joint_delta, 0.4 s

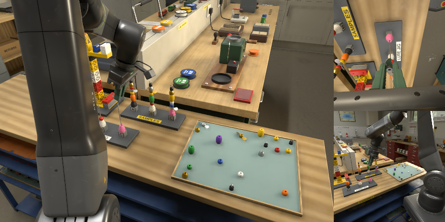R joints -38 28 86 21 59 104, 439 307 199, -8 33 -94, -97 -24 0, 13. Torso joints 462. Base. Camera -19 -256 624, 64 50 -58, 60 -80 -3

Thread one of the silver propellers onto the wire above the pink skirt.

R492500503502496505496
